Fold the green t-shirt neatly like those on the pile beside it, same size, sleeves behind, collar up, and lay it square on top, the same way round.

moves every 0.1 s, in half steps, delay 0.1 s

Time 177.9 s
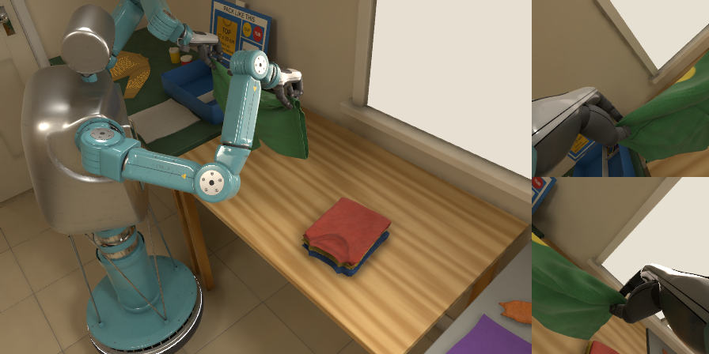C540 R508653511516598513574479564000t516538624i517557625m507545563e461664446 L450653579516598513425521438000t516461623i517444624m507455563e392608623

R515504511500502500500 L523502516500502500500
R521504517500504498500 L532504524500504500500
R523504518500506498500 L536506528502506500500
R525504520502506498500 L540506529502506498500e499512512
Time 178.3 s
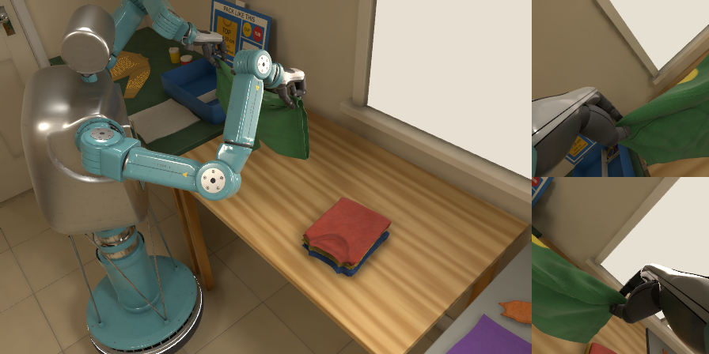C540 R511653513516598513575479563000t516538624i517557625m507545563e462663448 L454653582516598513424521439000t516461623i517444624m507455563e392610625

R529504520502506498500 L544506531502506498500e499512512
R530506522500506498500 L549506535500508498500e501518514
R532506524500508500500 L551506539500508498500e503522516
R534506526502508500500 L553506538500508498500e503520514
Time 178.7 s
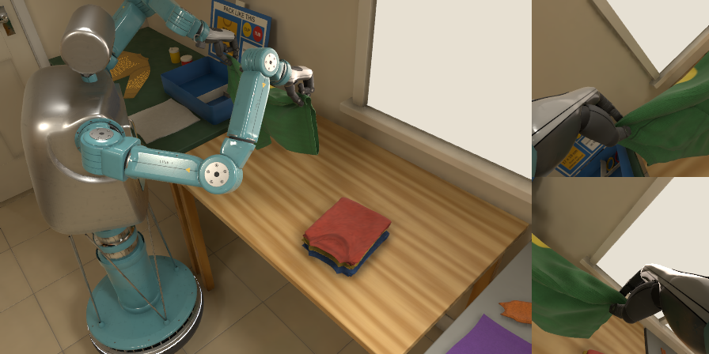C540 R517654518518598513577478559000t516538624i517557625m507545563e463663452 L464655588517598513421522443000t516461623i517444624m507455563e392613627

R534506524502508498500 L553506538500506498500
R534508524500508498500 L553506538502506498500
R534506524500508498500 L551506537502508498500
R532506524502506498500 L549506535500508498500
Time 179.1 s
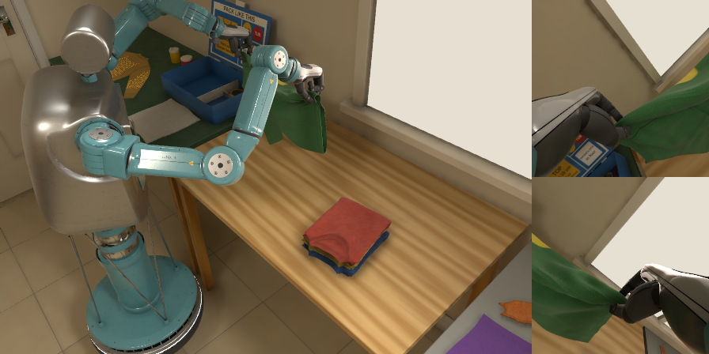C540 R524656523518598512581478554000t516538624i517557625m507545563e465661458 L475656597519597512418522447000t516461623i517444624m507455563e393617629

R530506522502506498500 L547506535500506498500
R527504518502506498500 L542506531502506498500
R523504518500506498500 L538506527502506498500e504506500
R521504517500504498500 L532504524500504498500
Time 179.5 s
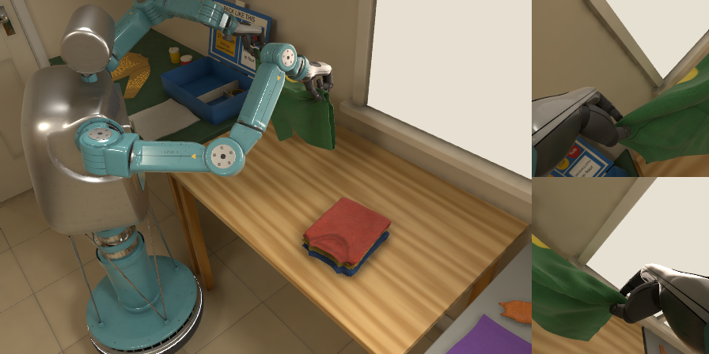C540 R531657528520597512583477551000t515538624i517557625m507545563e465660464 L485657604520597512416523451000t516461623i517444624m507455563e396621630

R517504513500504498500 L525502518500504498500
R510502505 L515502511
hold
hold
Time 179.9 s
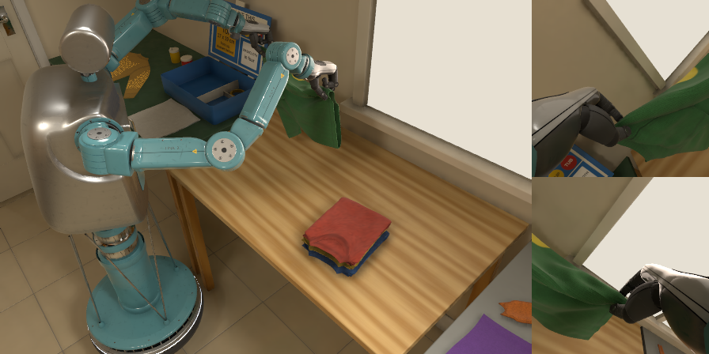C540 R534658530521597511584476548000t515538624i517557625m507545563e465658468 L490658608521597511415524454000t516461623i517444624m507455563e397623630

hold
hold
hold
R500500500
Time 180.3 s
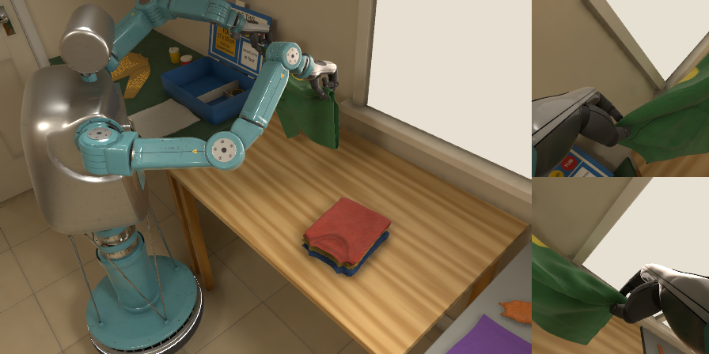C540 R534658530521597511584476548000t515538624i517557625m507545563e465658468 L490658608521597512415524454000t516461623i517444624m507455563e397623630

hold
R500508500 L498508498
R498518500500498500500 L494518496500498500500
R498524498 L492526495
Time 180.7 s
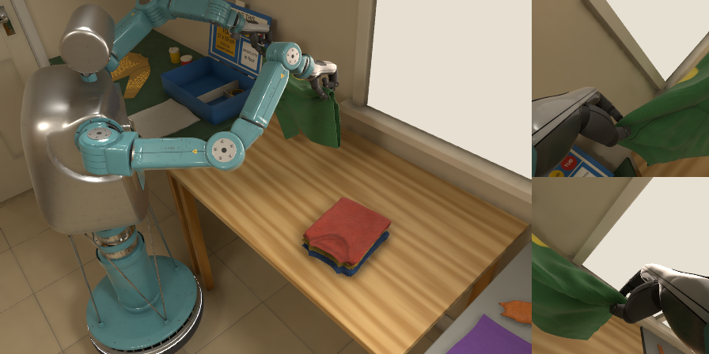C540 R534658530521597511584476548000t515538624i517557625m507545563e465659468 L490658608521597512415524454000t516461623i517444624m507455563e397623630

R496524498500498502500 L492526495
R496526498500498502500 L490528495500498502500
R496528496 L489530493498496502500
R496532496500496500500 L487532491
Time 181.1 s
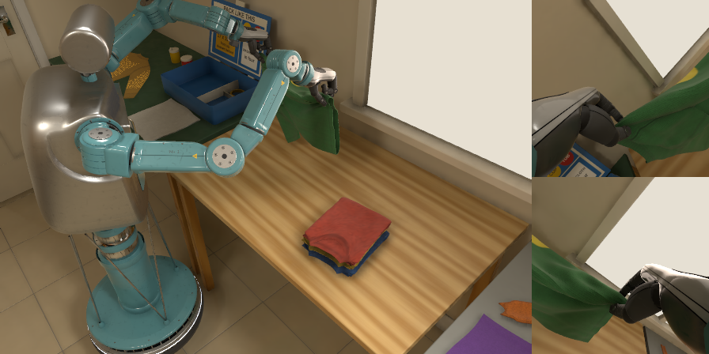C540 R534664530520597512584477549000t515538624i517557625m507545563e465662466 L488664607520597512415524452000t516461623i517444624m507455563e397625631

R496532494500496502500 L487532491500498502500
R494532496500496502500 L485532491500496502500
R492534497498496502500 L483532489498496502500
R492536495498496502500 L481532487498496502500e502504500
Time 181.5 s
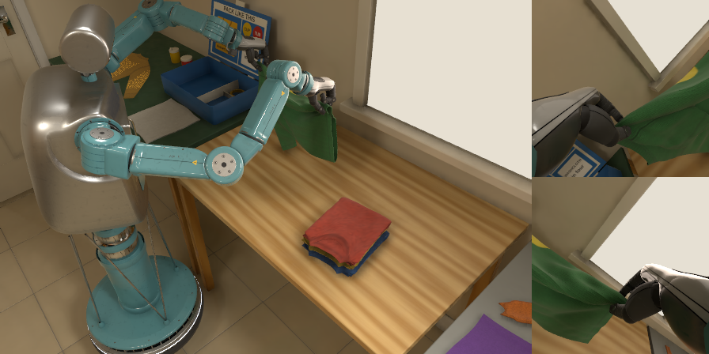C540 R533670529519597512583477552000t515538624i517557625m507545563e464667463 L486671605519597512416523450000t516461623i517444624m507455563e397627632

R489536493498496502500 L479534487498496502500e500500500
R489536491500494502500 L479534485500494502500e502508502
R487536493500492502500 L477532484498494502500e504512502
R487540493498492502500e492518478 L475534482498494502500e506510500
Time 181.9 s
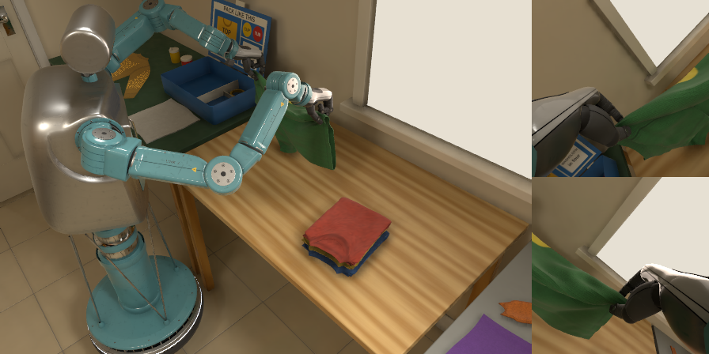C540 R530678528518598512581479555000t515538624i517557625m507545563e463672460 L481678602518598512418521447000t516461623i517444624m507455563e397628632

R485538491496492502500 L473534484498492502500e506506498
R483538489498492504500 L471534480498492502500
R481540489498492504500 L469536480498494504500
R483542489498494504500 L468536478498494504500
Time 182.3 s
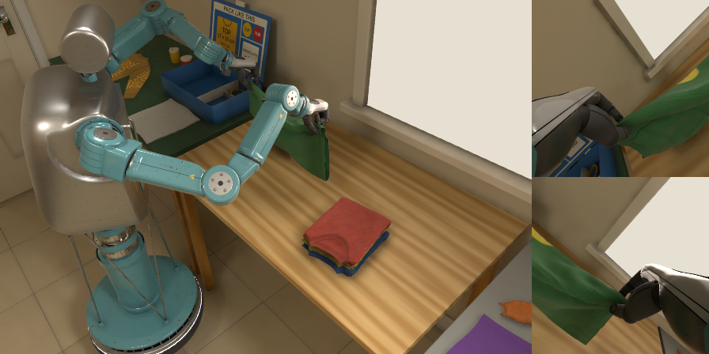C540 R527686526515598511578481560000t516538624i517557625m507545563e461676455 L475685598516598511421519442000t516461623i517444624m507455563e399630632

R481540487498494502500 L468536478498494504500
R479540487498494502500 L468534478498494502500
R479540485496494504500 L466536478498494502500
R479540485496496504500 L466538476498494504500e512512493
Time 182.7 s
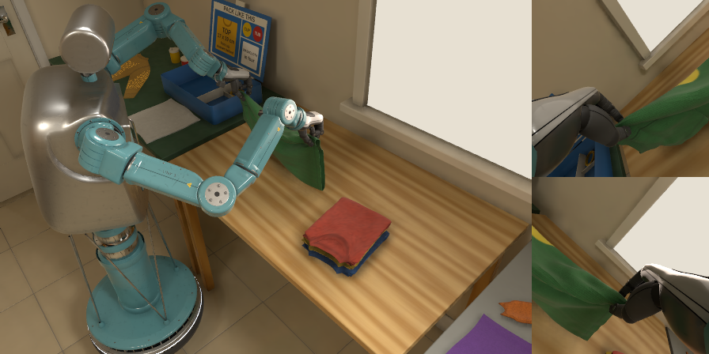C540 R523695523513599510576483563000t516538624i517557625m507545563e458681451 L469693594513599510423517439000t516461623i517444624m507455563e400633631

R477540486498496504500 L466538476498496504500e513512489
R477538486498498504500 L468538476498498504500e511510491
R475538484 L468536478496498504500
R475540482496498502500 L468538478
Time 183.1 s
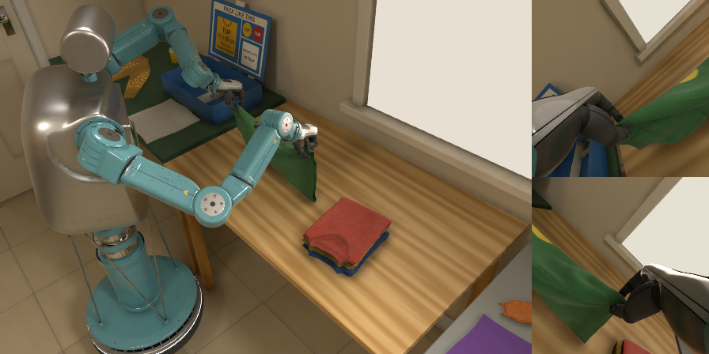C540 R518704520510599509574487566000t516538624i517557625m507545563e454686445 L461701588511599509424514436000t516461623i517444624m507455563e403637629

R475538482496498504500 L468540478498498502500
R473536482 L468540476498498502500
R473536480498500502500 L468538476496500504500
R472536478498500502500 L468536478496500504500
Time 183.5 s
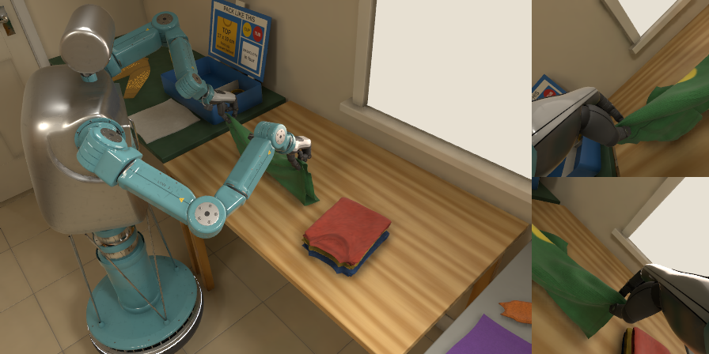C540 R513711516508599507574490566000t516538624i517557625m507545563e451688441 L455709584509599508425512435000t516461623i517444624m507455563e405641628

R473534480498500504500 L468538478
R471532480496498504500 L470538478498498502500e515520485
R473532480 L470536478498500504500
R472532478498500502500 L470534478496500504500
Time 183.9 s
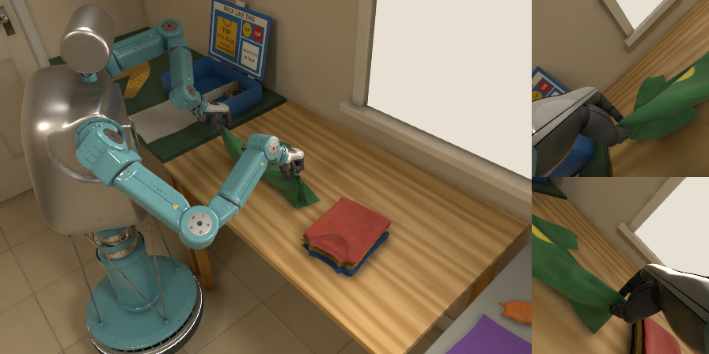C540 R506720511506600505574493567000t516538624i517557625m507545563e445691433 L447718578507600506425509435000t516461623i517444624m507455563e409647625

R473530480498500504500 L473534480
R475528480 L475532480498500502500
R477528482498500502500 L475530480498500504500
R479528481496500502500 L475530480
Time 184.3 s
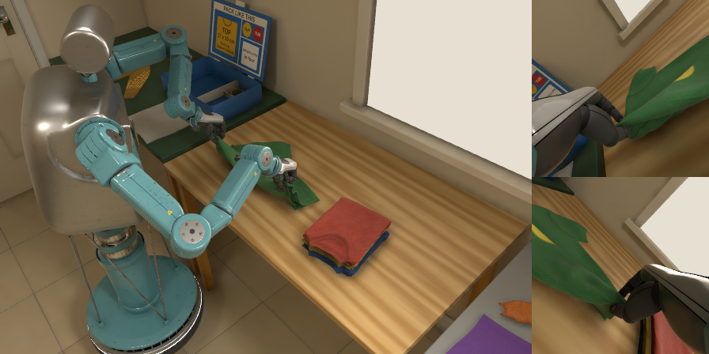C540 R500726507504600504574495567000t516538624i517557625m507545563e441692428 L441725574504600504425506435000t516461623i517444624m507455563e411652622

R479526483 L477528482498500502500
R481524483498500502500 L479526481496500502500
R481522483498500504500 L479526481e509516483
R481520483 L479524483498500502500
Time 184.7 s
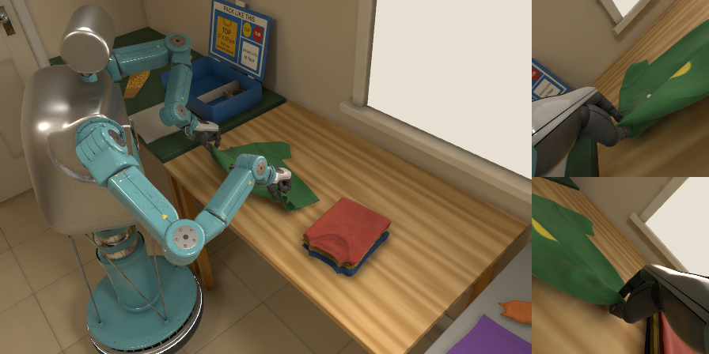C540 R496731503503600502574496567000t516538624i517557625m507545563e438692425 L437730570503600502424503435000t516461623i517444624m507455563e412657620

R483520483498500502500 L481522483498500502500
R483518485 L483520485498500502500
R485516487498500502500 L485518485498500502500
R487516487498500502500 L485516485
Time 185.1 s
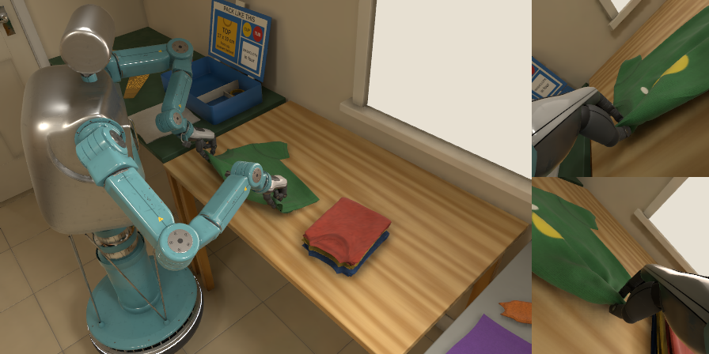C540 R492735500501600501574498567000t516538624i517557625m507545563e435692422 L433735567501600501425502434000t516461623i517444624m507455563e414660617

R489514489498500502500 L487514487498500502500
R491510493 L491510493
hold
hold
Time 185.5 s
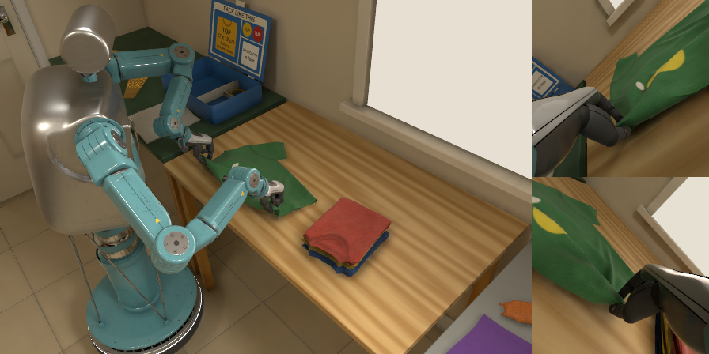C540 R490738498500600500574500567000t516538624i517557625m507545563e434691420 L430738564500600500425500434000t516461623i517444624m507455563e414664615

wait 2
Rt500508497m500500501
Rt500504499i500495499m500500502 Li501505498
R500502500t499497500i499502500m500499507 L500502500t500495499
R498502498t499495500i499504500m500497508 L498502498t499500500i500501500m500500503
R496502496t499493500i499506500m499499509 L496502496t499507501i499494501m500503506
R496502496t500492500i499507500 L494502496t499510501i498491501m499501510
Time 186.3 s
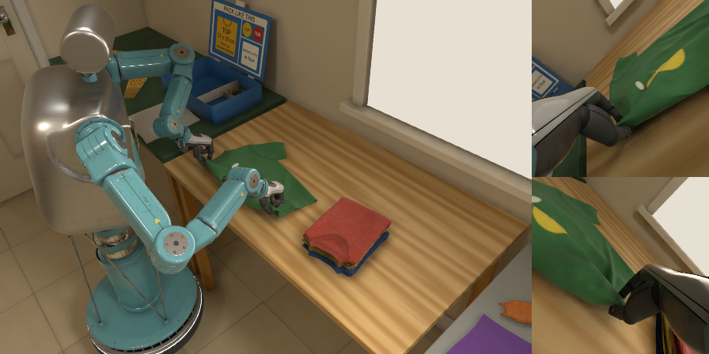C540 R490738498500600500574500567002t515535624i516559625m507543569e433691420 L430738564500600500425500434000t516461623i517444624m507455564e414664615

R496502496t500495500 L496502496t499510501
R496502496t500495500i499505500m500501501 L496502496t500509501i499492501
R496502496t500496500i500504500 L496502496t500504500i500496500m500500502
R496502496t500495500i500505500 L496502496t500506500i500494500m500500501
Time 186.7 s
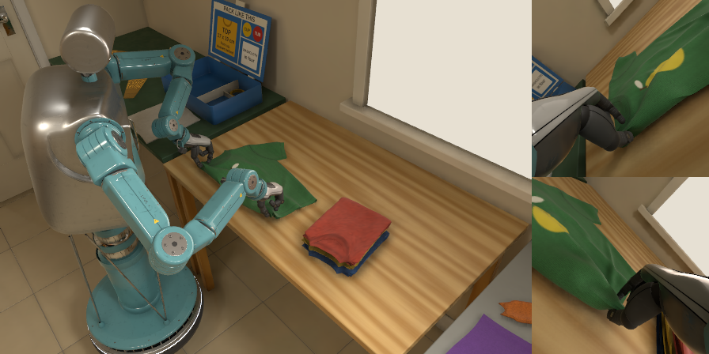C540 R489738497500600500574500567012t515528624i515566625m506543574e433691419 L429738563500600500424500434011t515471624i515435625m506456573e415665614

R496502496i500504500 L496502496t500503500i500497500
R496502494t500495500i500506500 L496502496t500507500i500493500
R496502496t500495500 L496502496t500504500i500496500
R496502496t500495500i500505500 L496502496t500506500i499494500
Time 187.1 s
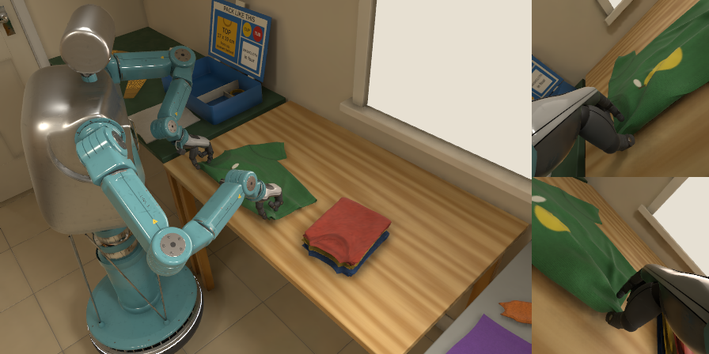C540 R488739496500600500574500567020t515523624i515571625m506544574e432691418 L428739562500600500424500434018t515477624i515430625m506456574e415665613

R498502498
L498502498i500497500
Li500499500
hold
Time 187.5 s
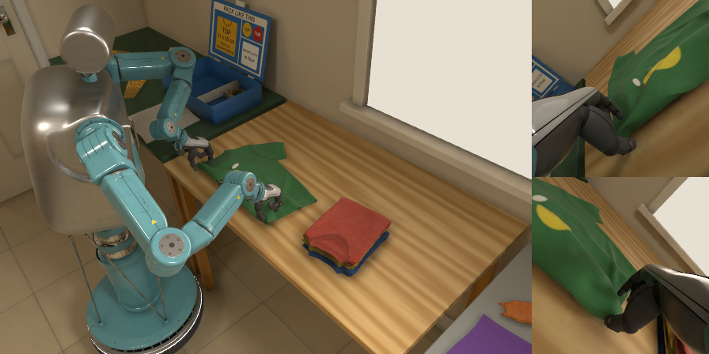C540 R487739495500600500574500567027t515518624i515576625m506544574e432690417 L427739562500600500424500434027t515482624i515424625m506456574e415666612

hold
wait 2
R500488500t501499500i500501500 L502484502t500501500i500499500
R500476500t501498500i500502500 L502468502t500502500i500498500e502476504
R500466500500502500500 L502458502e502468504
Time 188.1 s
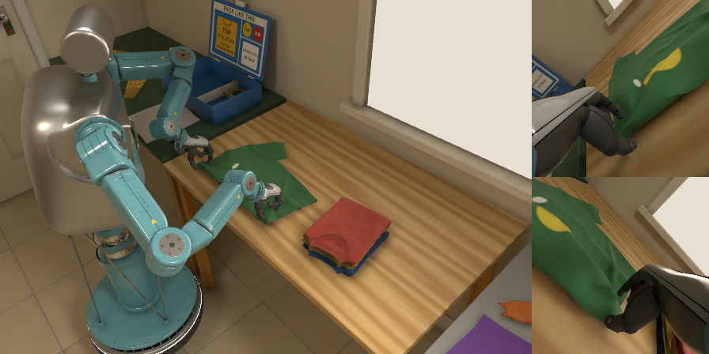C540 R488738495500600500574500567027t515518624i515577625m506544574e432690417 L428737562500600500424500435028t515483624i515423625m506456574e415665613

R500464502t500497500i500502500 L502456502500502500500t500503500i500498500
R502464502500504500500 L502458504
R504466502 L504466506500502500500
R504472504500504500500i500501500 L511480507500504500500i500499500
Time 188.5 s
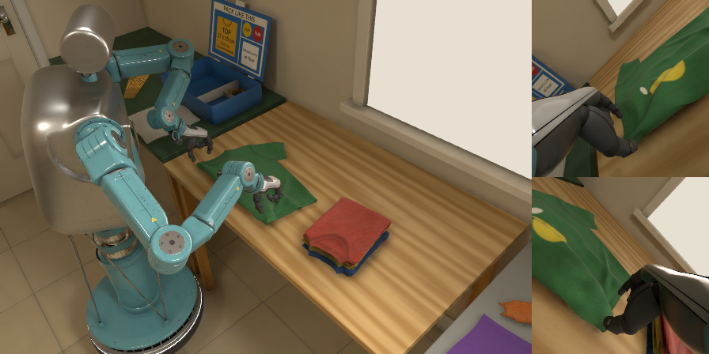C540 R488730496500600500576500566031t515515624i515579625m506544574e433688417 L428728563500600500424500435031t515485624i515421625m506456574e415659614

R506480506500504500500 L517494511502504500500
R511490507500506500500 L527500518500506500500
R519496511500506500500t500499500i500501500 L538500523500506500500
R529500518500508500500 L548498531500506500500e484478529
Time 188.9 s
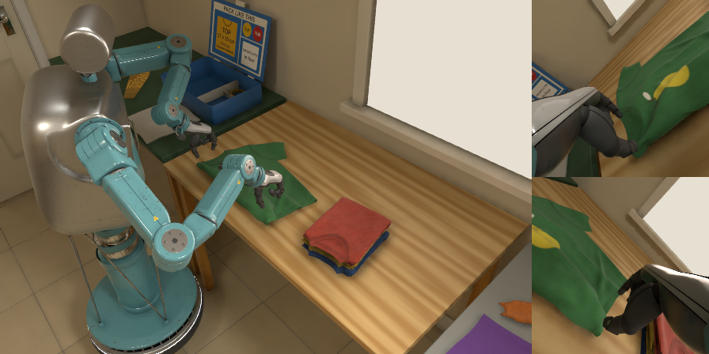C540 R490727497500600500578500563032t515515624i515579625m506544574e435688418 L433727565500600500421500438032t515486624i515421625m506456574e414656618

R540500521500508500500 L554500534500506500500t501501500i500499500e482476529
R544500523500508500500 L559500538500508500500e480480531
R546500525500508500500 L561498540500508500500e480486529
R542500523500508500500 L559500540500508500500e482490525
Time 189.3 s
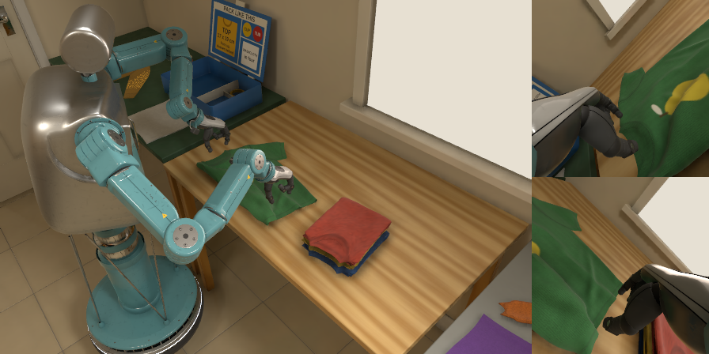C540 R498727501500600500581500558033t515514624i515580625m506544574e439691425 L444727573499600500418500442033t515486624i515420625m506456574e410652624

R538500521500508498500 L555498536500508498500e483490521
R529504518500508498500 L544500531500508498500e487494515
R521510517500506498500 L536502528500506500500
R517518513500504498500 L530512524500506500500
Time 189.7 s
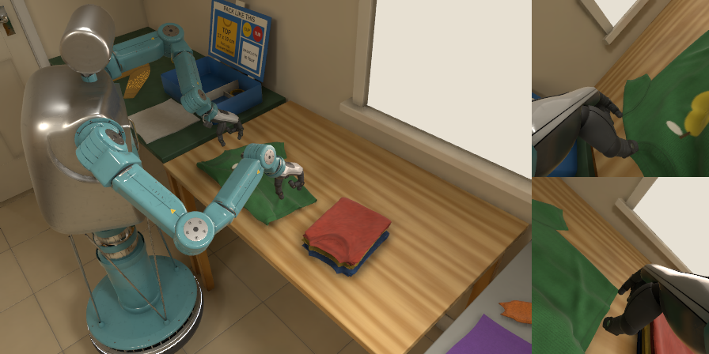C540 R505727506500600500584500554033t515514624i515580625m506544574e444693433 L455727580500600500415500447033t515486624i515420625m506456574e407650628

R515526511500504498500 L523522520500506498500
R511530511502504498500 L517532517
R509530509502504498500 L515534515500504498500
R507528508 L513534513500504498500
